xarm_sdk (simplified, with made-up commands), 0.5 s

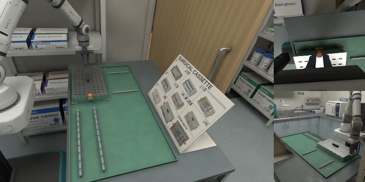R 453 353 72, 0 0 -100, 100 0 0, 18. Base. Camera 436 -720 640, 29 75 -60, 95 -29 10
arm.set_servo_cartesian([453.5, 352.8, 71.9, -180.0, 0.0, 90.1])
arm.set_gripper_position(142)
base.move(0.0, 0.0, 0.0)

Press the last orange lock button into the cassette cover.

arm.set_servo_cartesian([453.6, 352.9, 63.4, -180.1, 0.0, 90.1])
arm.set_gripper_position(0)
